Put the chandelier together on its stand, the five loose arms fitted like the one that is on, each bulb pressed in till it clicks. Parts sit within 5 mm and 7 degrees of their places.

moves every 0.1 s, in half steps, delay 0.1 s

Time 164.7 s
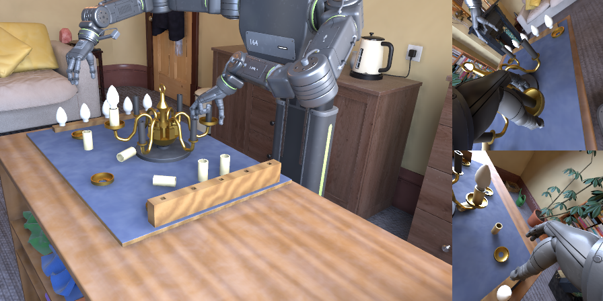C523 R392580566500600500461500408073t512497605i520582606m505582605r492534556l482532550e441523648 L491603545498600500597502474066t512500604i520421605m505421605r491466551l482466546e551552473

R501516493 L503478500l500500501
R498538486 L503456500t500503500i500497500m500498500r500500502
R494566478 L501428498m500497500r500500502l501500501
R492588471 L496410492500498500500l501500501
R492602465 L479416466500490500500r500500502l500500501
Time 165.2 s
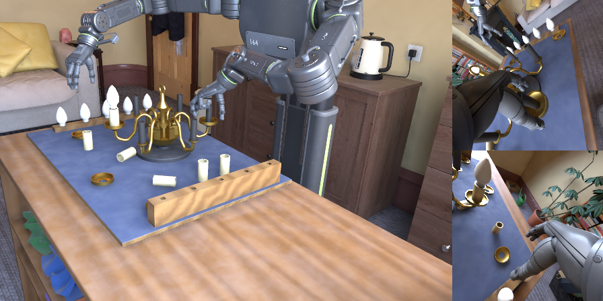C523 R391585565501600500461500408073t512497605i520582606m505582605r492534556l482532550e440525646 L491597545498600500597502474071t512503604i520419605m505419605r491466554l482467548e550549472

R490610464 L461434434500482500500l500500501e511444476
R492608465 L446458404500474500500e524454476
R492602471500502503500 L438474388500470500500e529460477
R498584480 L431484380500468500500
R499566489 L430488379500468500500
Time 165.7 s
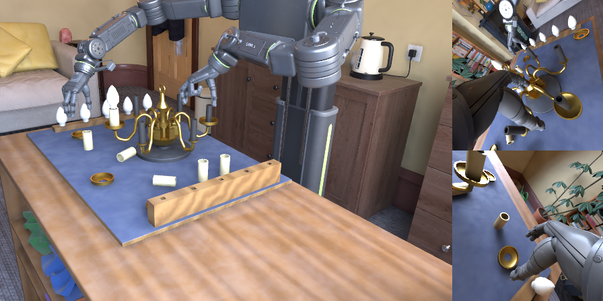C523 R389606558501600500461500408073t512497605i520582606m505582605r492534556l482532550e437532635 L483585532498600500599502486073t512503604i520418605m505418605r492466556l482467549e552540468

R501540496 L425488382500468500500
L418488387500468500500
L409488393500468500500e470484509
L401490399499466502500e452488519
L392490410499466502500e438488527
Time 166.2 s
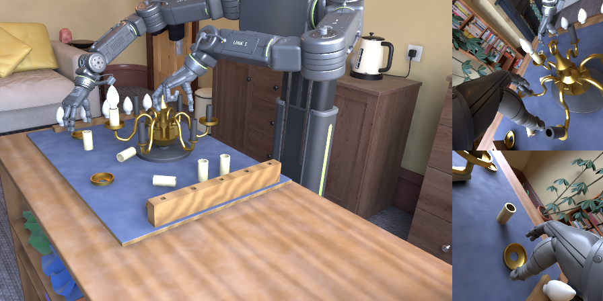C523 R388615557500600500461500408073t512497605i520582606m505582605r492534556l482532550e436537631 L467583509500600500600500508073t512503604i520418605m505418605r492466556l482467549e553536467

L386490418499466502500e425488538
L382488427499468502500
L381490432499468502500
L383488436499468502500
L389490441499470502500
